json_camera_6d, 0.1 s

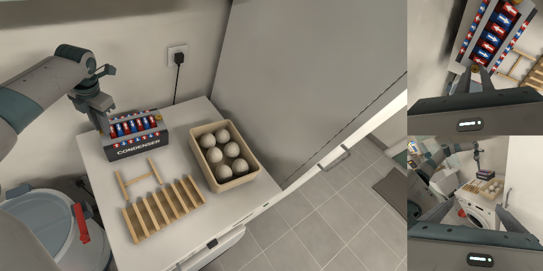R 512 148 436, -93 3 36, 31 -46 83, 128. L -345 -24 695, -15 59 79, 89 43 -16, 26. Base. Camera 701, 14 -59 -79
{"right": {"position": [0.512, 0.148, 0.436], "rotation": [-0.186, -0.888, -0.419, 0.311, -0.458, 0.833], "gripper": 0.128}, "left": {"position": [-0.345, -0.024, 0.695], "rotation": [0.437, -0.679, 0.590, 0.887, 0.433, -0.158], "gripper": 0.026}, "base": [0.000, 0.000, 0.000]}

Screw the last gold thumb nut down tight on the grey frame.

{"right": {"position": [0.512, 0.148, 0.436], "rotation": [-0.186, -0.888, -0.420, 0.311, -0.459, 0.832], "gripper": 0.128}, "left": {"position": [-0.345, -0.024, 0.695], "rotation": [0.685, -0.519, 0.511, 0.715, 0.617, -0.330], "gripper": 0.012}, "base": [0.000, 0.000, 0.000]}
